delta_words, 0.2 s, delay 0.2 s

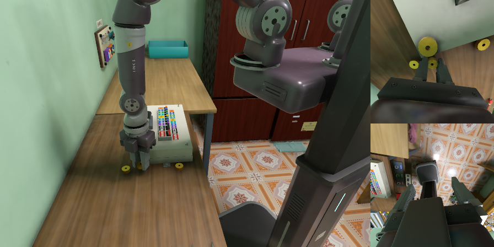R 336 132 1030, 0 100 0, 89 0 46, 94. L -132 469 524, 1 100 0, 92 -1 -38, 24. Base. Camera 502, 1 52 86, 100 -2 0

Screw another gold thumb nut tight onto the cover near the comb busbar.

R right 1 tipaway 0 L right 5 up 83 away 21 ccw 2 close 24
